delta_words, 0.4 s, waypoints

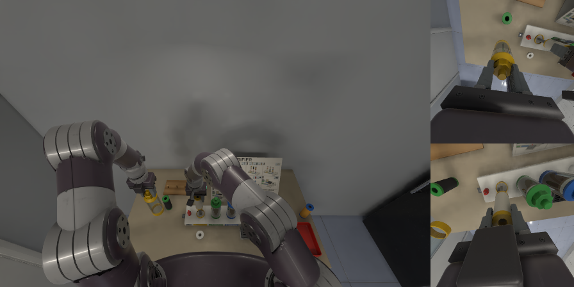R -86 798 410, 1 100 0, 100 -1 0, 38. L -289 669 369, 1 100 -1, 100 -1 0, 37. Base. Camera 1019, 0 70 71, 100 0 0

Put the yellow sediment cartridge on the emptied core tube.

R down 66 near 1 tipaway 0 close 38 L right 0 close 10 B501501500
